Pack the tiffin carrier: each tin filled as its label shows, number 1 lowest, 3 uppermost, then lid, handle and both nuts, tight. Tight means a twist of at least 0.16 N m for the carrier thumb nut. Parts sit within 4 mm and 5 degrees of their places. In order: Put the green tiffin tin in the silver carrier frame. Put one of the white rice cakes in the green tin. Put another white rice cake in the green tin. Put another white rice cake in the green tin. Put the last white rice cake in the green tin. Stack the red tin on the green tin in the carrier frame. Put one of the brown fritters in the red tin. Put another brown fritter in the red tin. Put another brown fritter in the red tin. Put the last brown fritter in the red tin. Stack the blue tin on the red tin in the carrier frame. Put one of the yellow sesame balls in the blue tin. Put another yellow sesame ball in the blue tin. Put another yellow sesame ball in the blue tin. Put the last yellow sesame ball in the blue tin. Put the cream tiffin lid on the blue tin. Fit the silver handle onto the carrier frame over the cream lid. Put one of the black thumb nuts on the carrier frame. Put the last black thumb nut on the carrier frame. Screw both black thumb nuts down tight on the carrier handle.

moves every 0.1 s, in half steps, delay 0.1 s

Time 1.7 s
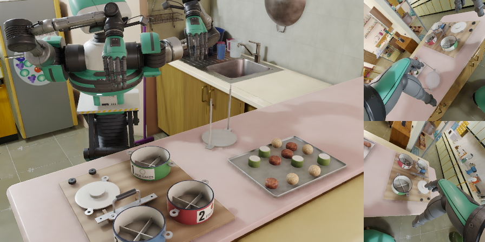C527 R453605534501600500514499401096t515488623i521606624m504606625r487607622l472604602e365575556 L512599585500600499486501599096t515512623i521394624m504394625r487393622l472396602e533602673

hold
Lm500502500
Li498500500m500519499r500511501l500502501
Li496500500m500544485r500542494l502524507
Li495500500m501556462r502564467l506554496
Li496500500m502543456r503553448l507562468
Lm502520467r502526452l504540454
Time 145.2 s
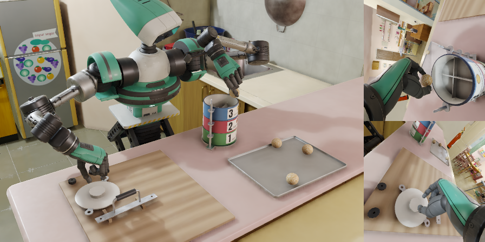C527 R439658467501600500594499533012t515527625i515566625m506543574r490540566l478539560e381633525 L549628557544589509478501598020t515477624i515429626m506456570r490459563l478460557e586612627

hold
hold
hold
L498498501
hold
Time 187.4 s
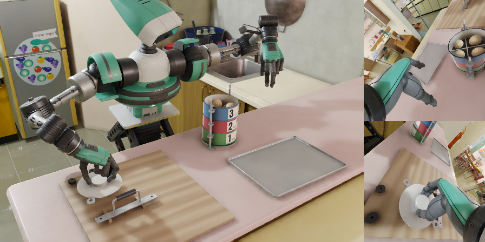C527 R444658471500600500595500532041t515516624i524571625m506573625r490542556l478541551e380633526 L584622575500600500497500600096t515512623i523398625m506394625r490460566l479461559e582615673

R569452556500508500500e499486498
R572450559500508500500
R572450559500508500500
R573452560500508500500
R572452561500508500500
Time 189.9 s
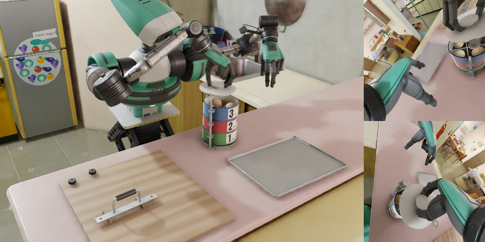C527 R538618556498600501600502492041t514516624i524571625m507573626r490543556l478541551e447609519 L585622576500600500497500600096t515512623i523398625m506394625r490460566l479461559e582615673

R514508513
hold
hold
Rt502515498i498492499m500493498
hold
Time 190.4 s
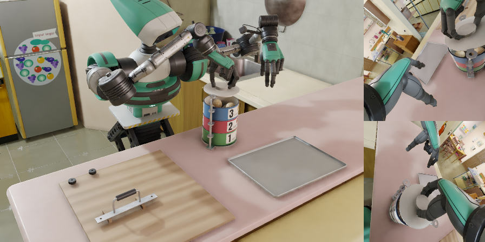C527 R540620558499600501600501491041t514516624i524571625m507573626r490543556l478541551e451609520 L584622576500600500497500600096t515512623i523398625m506394625r490460566l479461559e582615673

hold
hold
R498504501497504499500
R498508501495508498500
R498512501
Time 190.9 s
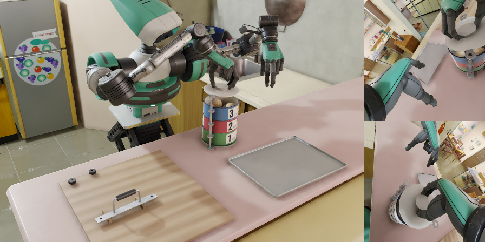C527 R540621558499600499599501489041t514516625i524571626m507573626r490543556l478541551e451608520 L584622576500600500497500600096t515512623i523398625m506394625r490460566l479461559e582615673

R500512500
R500512500
R500510500
R498506501
R498502501
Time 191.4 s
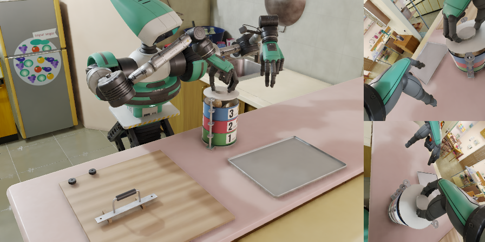C527 R540624558499600499599500488041t514516625i524571626m507573626r490543556l478541551e450610520 L584622576500600500497500600096t515512623i523398625m506394625r490460566l479461559e582615673

hold
hold
hold
R500518500502500499500
R500536500504498498500e489518492
R500536500t503516497
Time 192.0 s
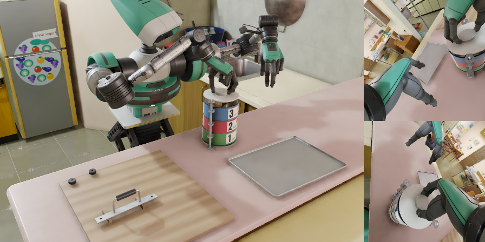C527 R540627558500600499599500488041t514516625i524571626m507573626r490543556l478541551e450611519 L584622576500600500497500600096t515512623i523398625m506394625r490460566l479461559e582615673

R500524500
R500512500
hold
hold
hold
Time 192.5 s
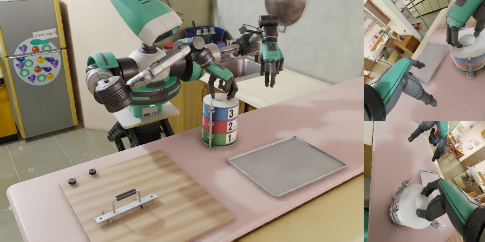C527 R540631558501600500599499489041t515516624i524571626m507573625r490543556l478541551e448614518 L584622576500600500497500600096t515512623i523398625m506394625r490460566l479461559e582615673

hold
Rt500508499i499496499m500496499
Rt499500500i500499500m500499500
Rt500499500i500501500m500501500
Rt500499500i500502500m500502500
Rt501499500i500503500m500503500
Rt500498500i500504500m500504500
Rt500493500i500513500m500511500r500499504l500499503
Rt500495500i500513500m500511500
Rt500498500i500512499m499510500r500498507l501498506
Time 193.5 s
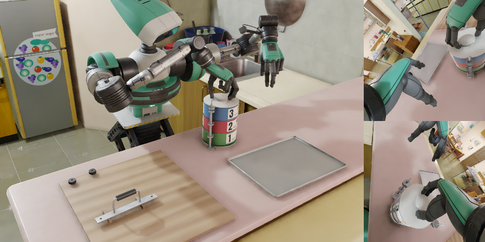C527 R540631558500600500599500489055t515510624i524580626m507580625r490542557l478541552e448614518 L584622576500600500497500600096t515512623i523398625m506394625r490460566l479461559e582615673

Rt500501500i500504499m499506499l501499503
R495486496t500502500i500498500r500500504
R489460483501502497500i500496500m500502500r500500502l500500502
R472456461500508496500m500497501r500500502
R451484433501514493500m500496501r500500502
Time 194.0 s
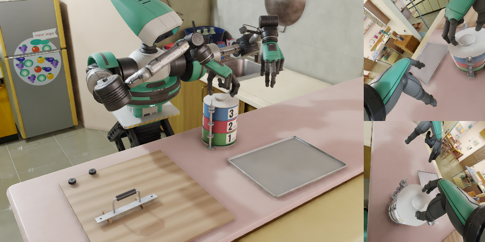C527 R539626555502600500599498488061t515510624i524584625m506588625r490541564l478539557e447613518 L585622576500600500497500600096t515512623i523398625m506394625r490460566l479461559e582615673

R438506413500518491500m500496500r500500502l500500502
R435514408499520489500r500499501
R434514411499520489500m500499500e399526486
R435516412500520491500l501500501e400522495
R436518414500520491500
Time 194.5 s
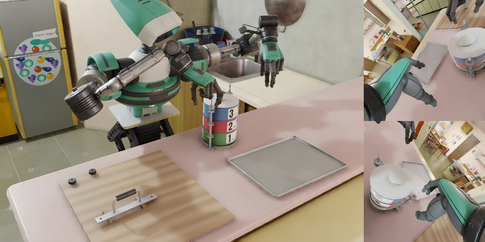C527 R522628532511599498595489471059t515510624i524584625m506584625r490540566l478539559e425618513 L584622576500600500497500600096t515512623i523398625m506394625r490460566l479461559e582615673

R436520414497520490500
R435522412497520490500
R435522412497518490500
R434526415498518492500
R435526417498520492500
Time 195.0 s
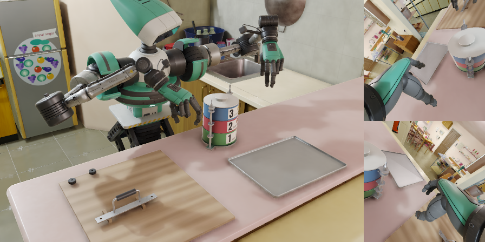C527 R505634509520598494587480454059t515510624i524584625m506584625r490540566l479539560e399625516 L584622576500600500497500600096t515512623i523398625m506394625r490460566l479461559e582615673

R435528417495520491500
R435526417495520491500e428498539
R436526414495520491500
R436524414495520491500
R436526414495520491500
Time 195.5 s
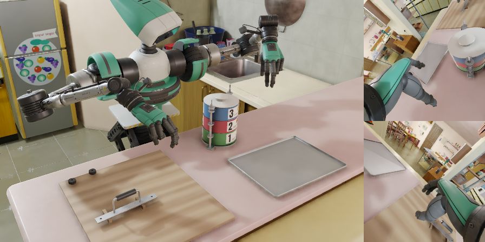C527 R486642483526595485573470439058t515510624i524584625m506584625r490540566l479539560e377627528 L584622576500600500497500600096t515512623i523398625m506394625r490460566l479461559e582615673

R438524413494520489500
R438524413493520490500
R438522413494520492500
R442522418494518494500
R449518425494518494500
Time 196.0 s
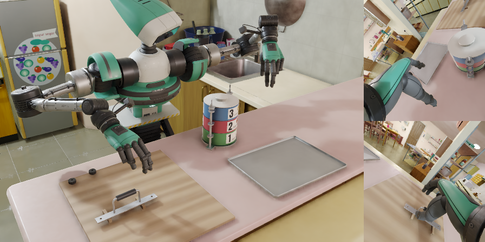C527 R471647462530592476560462430058t515510624i524584625m506584625r490540566l479539560e370626533 L584622576500600500497500600096t515512623i523398625m506394625r490460566l479461559e582615673

R460514442494514494500
R473510462495510496500
R484504479
R494500492
hold
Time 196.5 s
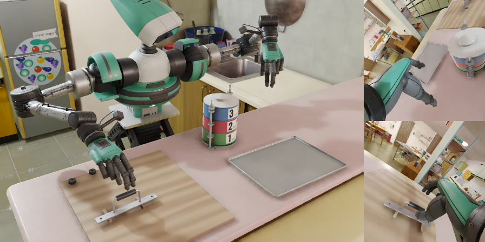C527 R462650450531590471552458426058t515510624i524584625m506584625r490540566l479539560e369627535 L584622576500600500497500600096t515512623i523398625m506394625r490460566l479461559e582615673

hold
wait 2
R505522497t500505500i500494500m500494500
R508546494t500511500i500488500m500489500
R506548494t500512500i500488500m500488500
R502536499t500503500i500497500m500497500
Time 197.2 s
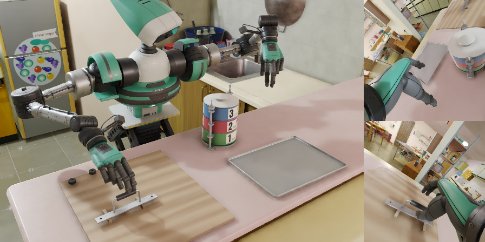C527 R463655449531590471552458426049t515514625i524578625m506579625r490540566l479539560e369628534 L584622576500600500497500600096t515512623i523398625m506394625r490460566l479461559e582615673

R501518502t500504499i500499500m500498499l500500499
Rt499500500i500498500m500497500l500499500
R500500500t500504500i500496500
R500500500t500499500i500501500m501500500
Rt501507499i500498500m500498499l500501499
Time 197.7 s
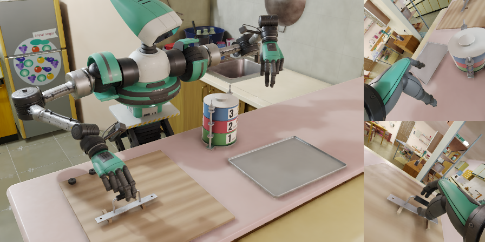C527 R464660449531590470552458426035t515521624i524571625m506571625r490540566l479539560e370629534 L584622576500600500497500600096t515512623i523398625m506394625r490460566l479461559e582615673

Rt500502500m500499500l500501500
Rt500503500i500498500m500498500
Rt500507499i499496499m500495499r500501498l501500498
Rt500501500i500499500m500499500r500501500l501500500
R497496504499500498500t500498500m500501500r500500501
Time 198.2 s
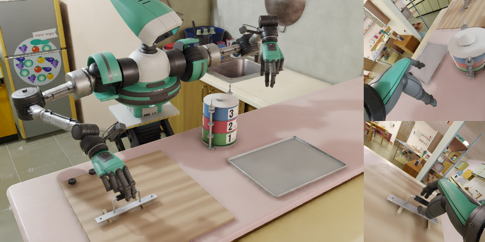C527 R464660449531590470552458426025t515528624i523568625m506567624r490540565l479539558e370629534 L584622576500600500497500600096t515512623i523398625m506394625r490460566l479461559e582615673

R496494505497500499500i500502501
R497494504
R499498503
hold
hold
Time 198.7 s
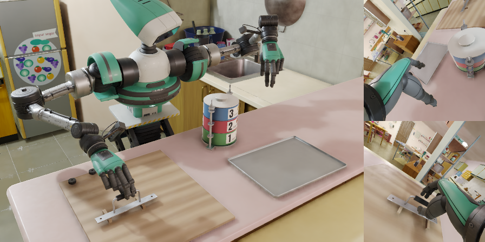C527 R463659450532590469552457426031t515524624i523570626m506570625r490540566l479539559e369628535 L584622576500600500497500600096t515512623i523398625m506394625r490460566l479461559e582615673

hold
Rt501506501i498497501m498497501
Rt500507500i499494499m498494498
Rt501512498i499494499
Rt501514497i500493499m499494498
Rt502513496i500494498m500494497
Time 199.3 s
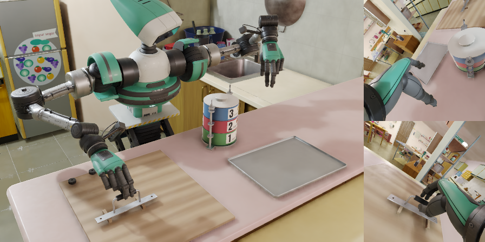C527 R463659450532590469552457426014t516535623i522564625m504564623r490540566l479539559e369628535 L584622576500600500497500600096t515512623i523398625m506394625r490460566l479461559e582615673

Rt502512496i500494498m500494497
Rt501513496i500494498
Ri499494498m500495498
Rt500513495
hold
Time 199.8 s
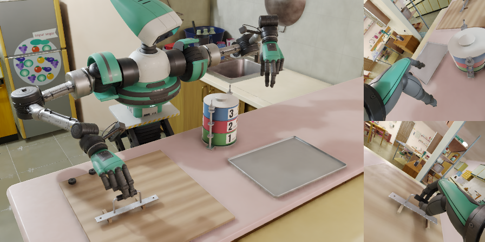C527 R463659450532590470552457426011t517537623i522563625m504562622r490540566l479539559e369628535 L584622576500600500497500600096t515512623i523398625m506394625r490460566l479461559e582615673

hold
Ri500493498
hold
R500496500
hold
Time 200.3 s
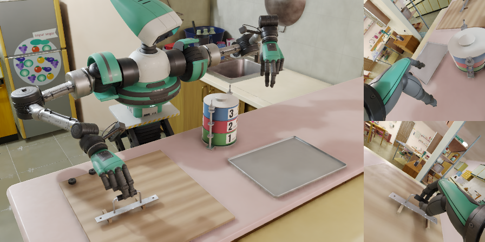C527 R463659450532590470552457426010t516537623i522563625m504562622r490540566l479539559e369628535 L584622576500600500497500600096t515512623i523398625m506394625r490460566l479461559e582615673

hold
hold
R498476501
R498454501
R501452502
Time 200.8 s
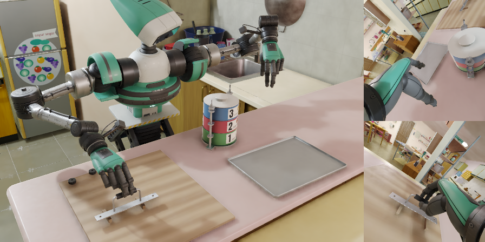C527 R463656450532590469552457426010t516537623i522563625m504562622r490540566l479539559e369628535 L584622576500600500497500600096t515512623i523398625m506394625r490460566l479461559e582615673

R501466502
R500482500
hold
hold
hold
hold
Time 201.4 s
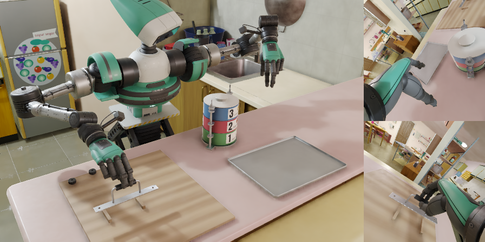C527 R463650450532590470552457426010t516537623i522563625m504562622r490540566l479539559e369627534 L584622576500600500497500600096t515512623i523398625m506394625r490460566l479461559e582615673

R521486523500498500500
R543472547500494500500
R561460563500492500500e513494486
R566456569500490500500
R570454571500490500500
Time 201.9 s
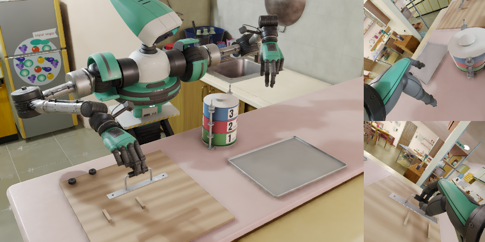C527 R475643462533590471556457429010t516537623i522563625m504562622r490540566l479539559e372627532 L584622576500600500497500600096t515512623i523398625m506394625r490460566l479461559e582615673

R568456572500490500500
R569454574500488500500
R568456575501488502500
R566456576501490502500
R564456577502490499500
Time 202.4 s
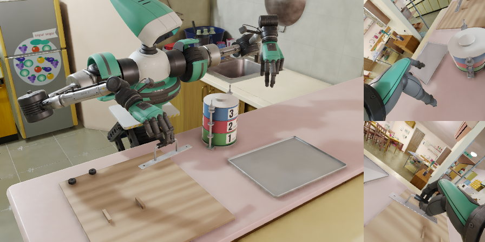C527 R492632480535590474562457434010t516537623i522563625m504562622r490540566l479539559e379627526 L584622576500600500497500600096t515512623i523398625m506394625r490460566l479461559e582615673

R563456580502488499500
R561456581500490500500
R560458581500490500500
R558458582500490500500e566478476
R556458583500490500500e568472479
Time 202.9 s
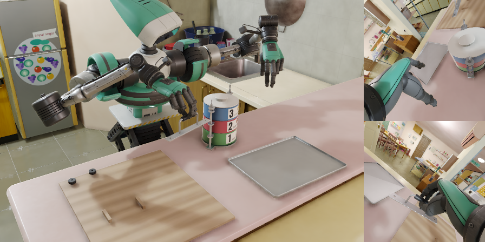C527 R510620503537590479569458441010t516537623i522563625m504562622r490540566l479539559e399625516 L584622576500600500497500600096t515512623i523398625m506394625r490460566l479461559e582615673

R555460586500488500500
R554464587500488500500
R554464587500490500500
R553470590500490500500
R550478593500488500500
